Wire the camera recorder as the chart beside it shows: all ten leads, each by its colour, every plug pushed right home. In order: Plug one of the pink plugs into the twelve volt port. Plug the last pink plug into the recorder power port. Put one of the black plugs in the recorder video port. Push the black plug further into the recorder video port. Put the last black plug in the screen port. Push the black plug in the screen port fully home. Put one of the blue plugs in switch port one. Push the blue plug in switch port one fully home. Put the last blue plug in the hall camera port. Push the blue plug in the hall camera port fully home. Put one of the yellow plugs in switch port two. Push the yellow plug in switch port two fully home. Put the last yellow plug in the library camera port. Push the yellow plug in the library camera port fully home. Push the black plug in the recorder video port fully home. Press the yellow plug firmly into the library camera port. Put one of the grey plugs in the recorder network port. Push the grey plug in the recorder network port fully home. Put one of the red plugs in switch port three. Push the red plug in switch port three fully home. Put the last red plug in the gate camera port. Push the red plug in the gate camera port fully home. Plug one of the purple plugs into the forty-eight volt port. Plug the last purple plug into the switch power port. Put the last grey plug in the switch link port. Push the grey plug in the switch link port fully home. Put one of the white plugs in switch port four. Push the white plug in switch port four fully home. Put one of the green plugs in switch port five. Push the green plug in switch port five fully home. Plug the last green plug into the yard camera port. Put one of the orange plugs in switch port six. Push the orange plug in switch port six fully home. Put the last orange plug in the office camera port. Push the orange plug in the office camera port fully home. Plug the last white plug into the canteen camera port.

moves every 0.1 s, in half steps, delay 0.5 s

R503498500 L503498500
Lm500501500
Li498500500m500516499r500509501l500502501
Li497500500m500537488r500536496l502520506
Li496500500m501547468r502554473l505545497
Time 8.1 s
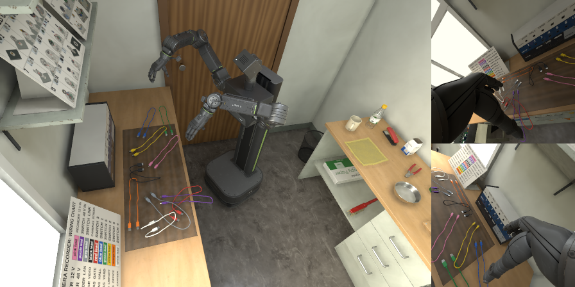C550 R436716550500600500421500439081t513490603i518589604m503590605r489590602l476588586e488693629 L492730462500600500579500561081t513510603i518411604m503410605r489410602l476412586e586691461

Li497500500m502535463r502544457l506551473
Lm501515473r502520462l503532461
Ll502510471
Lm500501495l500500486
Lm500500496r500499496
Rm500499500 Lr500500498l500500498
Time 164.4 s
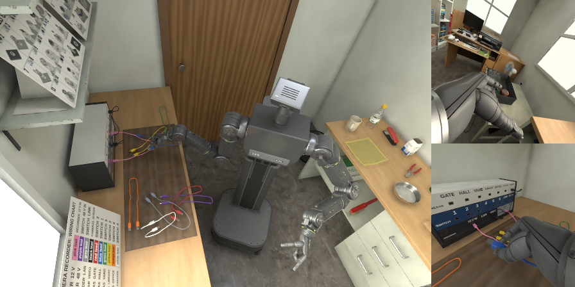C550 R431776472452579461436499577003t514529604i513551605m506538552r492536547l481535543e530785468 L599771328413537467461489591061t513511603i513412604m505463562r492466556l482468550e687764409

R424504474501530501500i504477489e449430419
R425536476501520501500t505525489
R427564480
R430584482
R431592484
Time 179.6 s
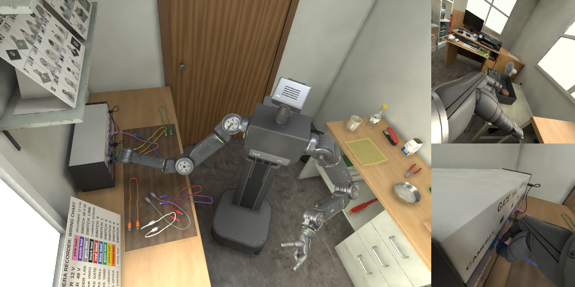C550 R377789452451586485469499595001t511532603i513553606m506538552r492536547l481535543e481755430 L599771328413537467461489591061t513511603i513412604m505463562r492466556l482468550e687764409

R537438512t501494501m500499503r500499502l500499502
R550420516t501495501i500502500m500499506r500498505l500498505
R556410518m500499506r500500504l500499504
R550420516t501499500i500499500m500500505r500499503l501500502
R542438513500500500500m500500502r500500502l501500501
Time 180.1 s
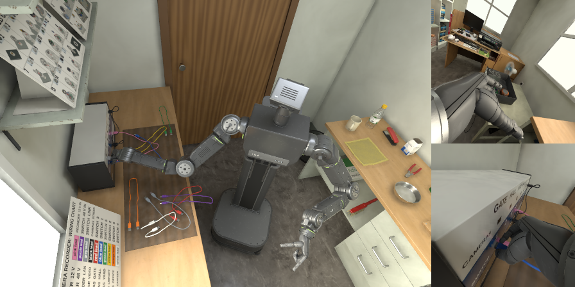C550 R378788453451585484468499595006t511528603i513555605m506538553r492536547l481535543e483757429 L598771328413537467461489591061t513511603i513412604m505463562r492466556l482468550e687764409

R525462509i500499500m500500502r500500502l500500501
R514480505r500500502
Rl500500501
Rr500500501l501500501
hold
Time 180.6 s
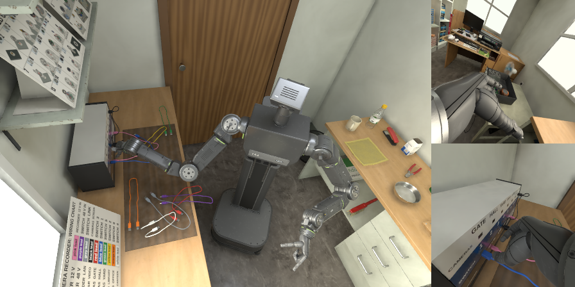C550 R388772456450585484468499595013t512522604i513558605m506536561r492534553l482533548e488757422 L599771328413537467461489591061t513511603i513412604m505463562r492466556l482468550e687764409

R501498501l500500501
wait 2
R500508503500502503500t500504500i500496500
R499522501497504506500
R497544500496506510500t500500501i500499500
R494562500495508514500t500504499i501495499m500501500
R493576499495508517500t500501500i500498500
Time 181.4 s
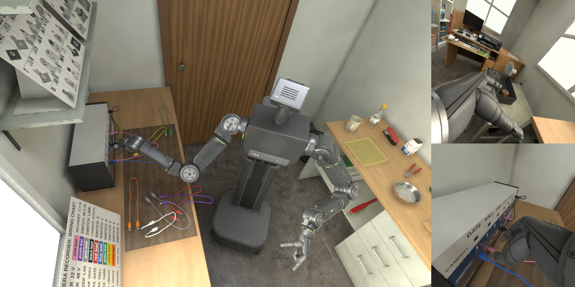C550 R390769456450585484468499595013t513522604i513557605m506536562r492534555l482533550e489757421 L598771328413537467461489591061t513511603i513412604m505463562r492466556l482468550e687764409

R489580498494508519500t500505499i500496499
R489572498494508516500t501509498i501492498m500500498r500500498l501500498
R487558496t500501500i500499500m499500500r500499500l501500500
R489540498497504506500t500497501i500503501
R490524499l500500501
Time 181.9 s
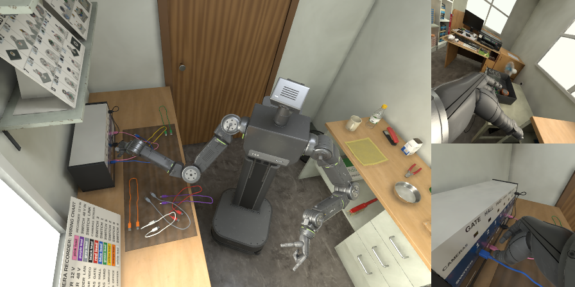C550 R388778456444581484472499596006t513526604i513552605m506537562r492534555l482533550e492761423 L598771328413537467461489591061t513511603i513412604m505463562r492466556l482468550e687764409

Rm500500501r500500501
R497504500
Ri499501500
Rt500503500i500499500
Rt500506500i500496500
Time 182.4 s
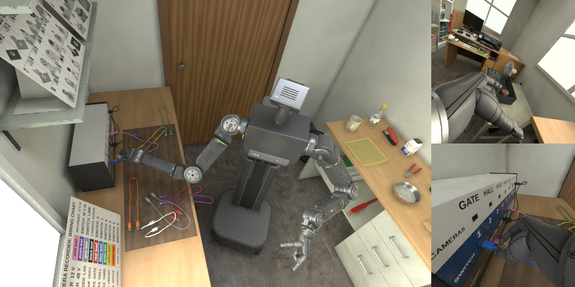C550 R386789455438577485476500597003t513528604i513551605m505537562r492533555l483533550e493764425 L598771328413537467461489591061t513511603i513412604m505463562r492466556l482468550e687764409

hold
Rt500505500i500496500
Rt500505500i501496500
Rt500505500i501496500
Rt500506500i501495500
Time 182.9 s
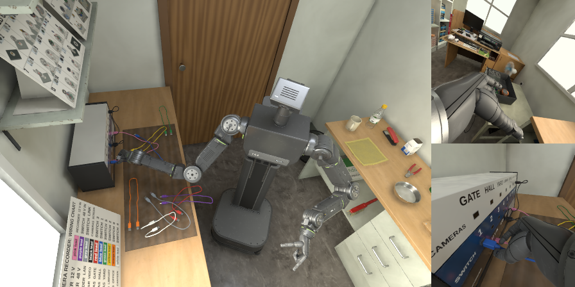C550 R385790455438577485476500597003t513529605i513551605m505537563r492533556l482533550e493764426 L598771328413537467461489591061t513511603i513412604m505463562r492466556l482468550e687764409

Rt500507499i501494499
Rt500507499i501493499
Rt500506499i500495499
Rt500513496i501490497m500500499r500500499
Rt501519494i502484494m500500497r500500498l500500498
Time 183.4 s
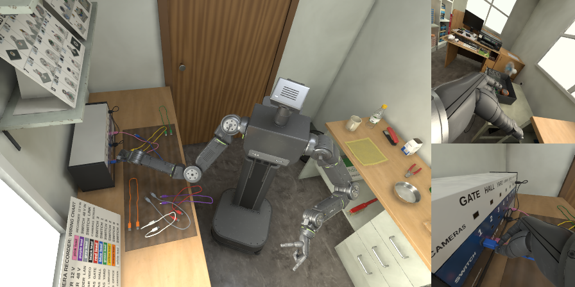C550 R385790455438577485476500597000t513534605i514547606m505537563r492533556l482533550e493764426 L599771328413537467461489591061t513511603i513412604m505463562r492466556l482468550e687764409

Rt502523492i503481492r500500497
R496498499m500500497l501500498
R493500496m500500497r500500498l501500498
R488500492r500500498
R485500489m500500497r500500498l500500498
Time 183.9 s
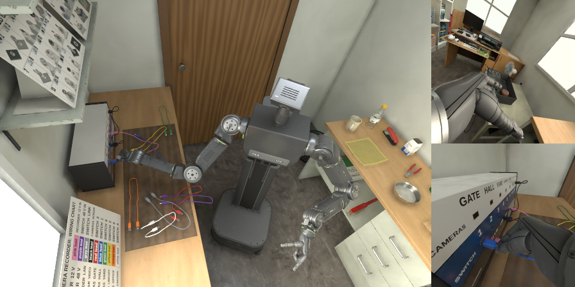C550 R385790455438577485476500597000t512537605i514545606m505537562r492533555l482533550e493764426 L599771328413537467461489591061t513511603i513412604m505463562r492466556l482468550e687764409

R481500488r500500498l500500498
R479502487t505518493i502484493r500500498
R480504490r500500498l500500498
R483506492m501500498r500501498l500501498
Rm501500498
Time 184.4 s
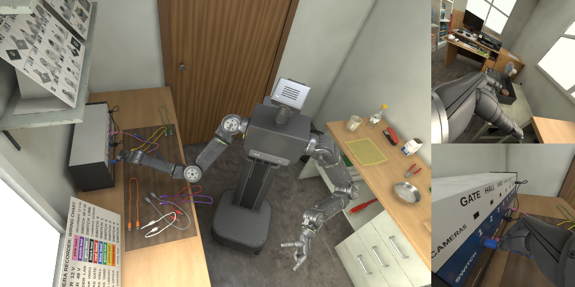C550 R385789455438577485476500597000t509539604i515543605m505539559r492533551l483533546e492763426 L599771328413537467461489591061t513511603i513412604m505463562r492466556l482468550e687764409

Rm500500498
Rm500500498r499501499l500501499
hold
hold
R494502500t506514495i502486494m500499499
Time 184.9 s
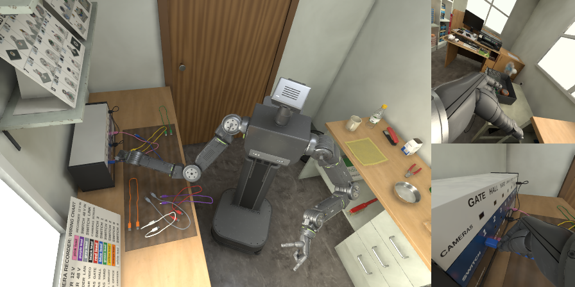C550 R384789453438577485476500597000t508540604i514543606m505539557r492534548l482534544e491762426 L599771328413537467461488591061t513511603i513412604m505463562r492466556l482468550e687764409

R503498503t506501499i501497498m500498502r500500503l500500502
R503498503t504486500i498511500m500497505r500501505l501498506
R499498501t502484500i496515500m500499505r500499506l500499504
R506494503t503485500i497516500m500500504r500500503
R516482506i497514500r500500502l500500501
R530464511t500496500i497511500r500500502
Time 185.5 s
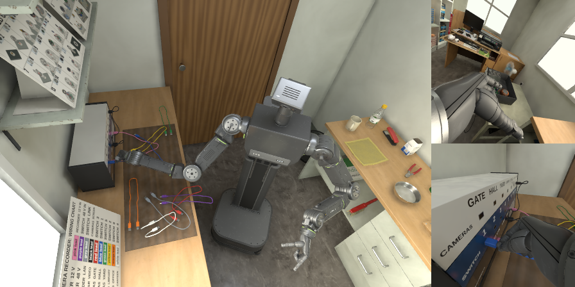C550 R385789454438577485476500597000t511539605i518542605m505539556r491535548l482535543e492762425 L599771328413537467461489591061t513511603i513412604m505463562r492466556l482468550e687764409

R545444513i499501500m500499501l500500501
R559426515i501497501l500500501
R565418518i501496501l500500501
R559426515
R547442513l501500501
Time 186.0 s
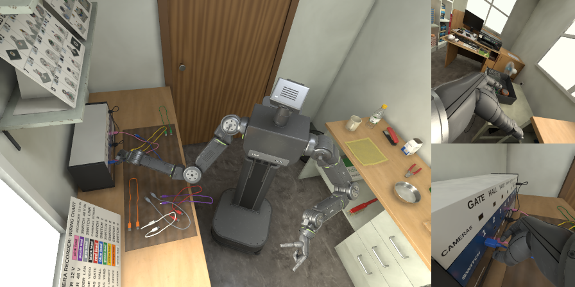C550 R386787454438577485476500597015t513522604i512561605m505537562r491534554l482533548e493763424 L598771328413537467461489591061t513511603i513412604m505463562r492466556l482468550e687764409

R529464510
R514482505
hold
hold
hold
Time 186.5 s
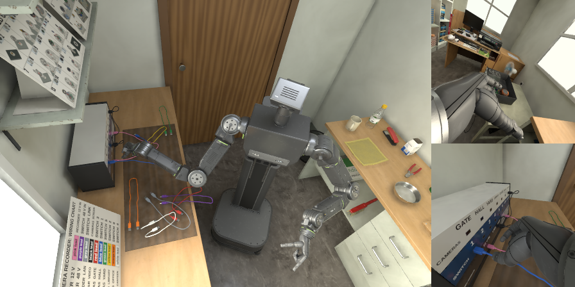C550 R397773457437576484476500597014t513521605i513558606m505536562r491534555l482533549e499763418 L599771328413537467461489591061t513511603i513412604m505463562r492466556l482468550e687764409

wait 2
R502490515499502501500t500505500i500494500
R504482531499506501500
R507466561499510501500t500505500i500494500
R510456584499514501500t500505500i501494500
R513450608500518503500t500505500i501494500e459494533
R515454624499522504500t500505500i501493500e455494541
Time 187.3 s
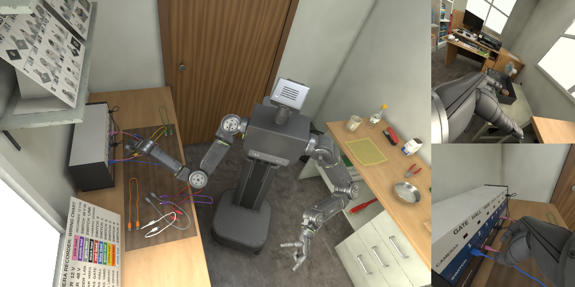C550 R399770457438577485476500597014t513521605i513558606m505536562r491534555l482533550e499763418 L599771328413537467461489591061t513511603i513412604m505463562r492466556l482468550e687764409

R517468634499526504500t500505500i501494499e457496548
R517482639499526504500t500505500
R517500639502526504500t500505500i500497499
R516518635502526504500t500503499i500497499
R515542624502524504500t500508497i501492497m500500499r500500499l500500499
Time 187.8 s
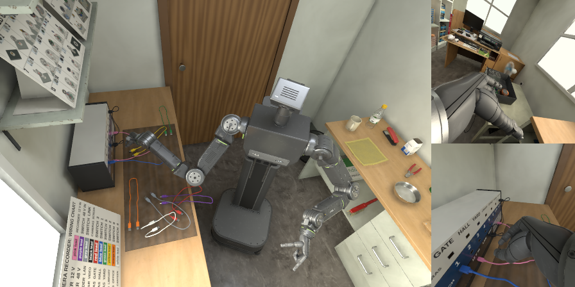C550 R400763471435576489484500599000t513529605i514548606m505536562r491534555l482533550e493762422 L599771328413537467461489591061t513511603i513412604m505463562r492466556l482468550e687764409

R513566611500522503500m500500497r500500497l500500498
R514592596500518503500t500505498i501495498
R513610584500516503500m500500497l500500498
R512622576501514501500m500500498r500500498l500500498e518534546
R511628572501514501500m500500498
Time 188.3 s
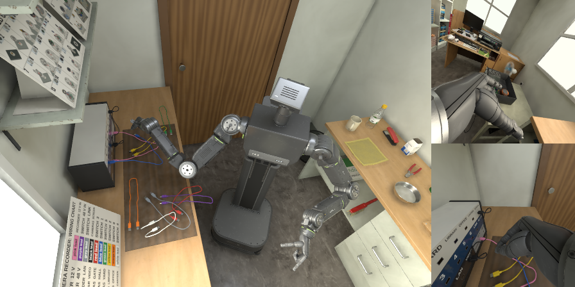C550 R403762498432574501501500600000t513534605i514543605m505536562r491534555l482533550e486762433 L598771328413537467461489591061t513511603i513412604m505463562r492466556l482468550e687764409

R509626565501512501500t501504499i501495499
R508620553500510503500
R508608539
R507594525499504501500
R505572512
